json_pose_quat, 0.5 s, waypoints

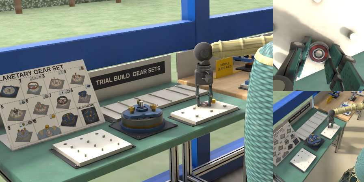R 609 -477 39, 0 0 -100, 87 49 0, 37. Camera -224 1076 615, 59 -75 -28, -79 -61 -6
{"arm": {"position": [0.609, -0.477, 0.039], "rotation": [0.001, -0.503, -0.864, 0.001], "gripper": 0.037}}

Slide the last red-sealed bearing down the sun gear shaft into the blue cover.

{"arm": {"position": [0.620, -0.448, 0.079], "rotation": [0.000, -0.456, -0.890, -0.001], "gripper": 0.027}}
